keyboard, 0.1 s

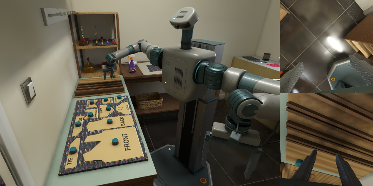R -314 592 1564, -24 84 48, -89 1 -45, 54. L 294 506 432, 0 100 0, -92 0 40, 128. Base. Camera 679, 0 44 90, 100 1 0

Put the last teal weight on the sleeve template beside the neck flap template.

R> d6 f1 w30
